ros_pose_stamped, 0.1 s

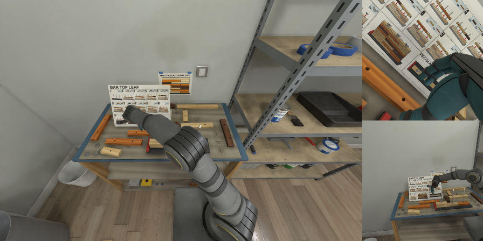R 488 387 172, -1 4 -100, 100 2 -1, 55, tips 12 5 105, 17 72 105, 4 73 105. Base. Head 0 47. Camera 19 160 712, 68 0 -73, 0 -100 0
pose: {position: {x: 0.4880, y: 0.3870, z: 0.1724}, orientation: {x: -0.701, y: -0.713, z: -0.012, w: 0.019}}
gripper: {position: 0.0545}
thumb: {thumb_x: 0.0123, thumb_y: 0.0055, thumb_z: 0.1045}
index: {index_x: 0.0174, index_y: 0.0724, index_z: 0.1052}
middle: {middle_x: 0.0036, middle_y: 0.0728, middle_z: 0.1054}
base: {forward: 0.0000, left: 0.0000, turn_left: 0.000}
head: {pan: 0.000, tilt: 0.819}

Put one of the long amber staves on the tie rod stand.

pose: {position: {x: 0.5330, y: 0.4116, z: 0.1337}, orientation: {x: -0.700, y: -0.714, z: 0.001, w: 0.002}}
gripper: {position: 0.0549}
thumb: {thumb_x: 0.0123, thumb_y: 0.0054, thumb_z: 0.1045}
middle: {middle_x: 0.0036, middle_y: 0.0733, middle_z: 0.1054}
base: {forward: -0.0001, left: -0.0002, turn_left: 0.000}
